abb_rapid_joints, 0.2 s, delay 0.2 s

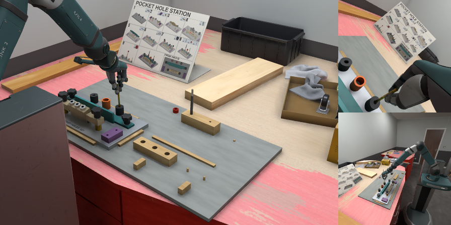R joints 79 34 106 0 -1, 192 -589 129, 0 -6 -100, 21 -98 6, 0, tips 16 39 125, 16 56 126, 7 44 66. Torso joints 753. Base. Camera -736 309 779, 53 -68 -50, -78 -62 1
MoveAbsJ [78.8,33.9,105.8,-0.1,-1.1], vmax, fine, tool0;
g_MoveTo 0.0;
Set_thumb [16.0,38.5,124.7];
Set_index [16.0,55.7,125.7];
Set_middle [6.6,43.8,66.0];
Set_torso [752.6];
Set_base [0.0,0.0,0.0];

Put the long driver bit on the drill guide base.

MoveAbsJ [78.8,34.4,105.8,-0.6,-1.1], vmax, fine, tool0;
Set_thumb [16.8,43.1,123.4];
Set_index [16.6,51.0,124.3];
Set_middle [6.6,43.8,66.1];
Set_base [0.1,0.0,0.0];
